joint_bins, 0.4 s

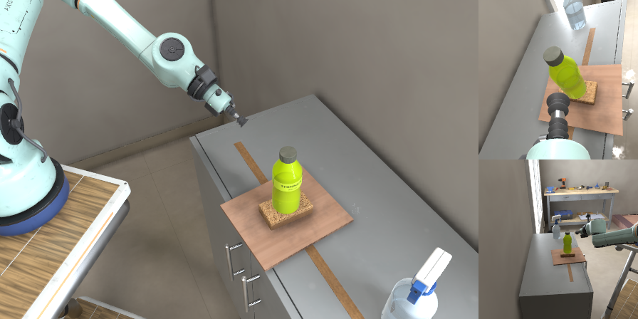R joints -26 72 -65 132 23 0 -98, 526 -428 239, -21 -84 -50, -92 35 -18, 40. Camera -32 -651 755, 64 28 -72, 34 -94 -6

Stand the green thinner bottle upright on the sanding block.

done
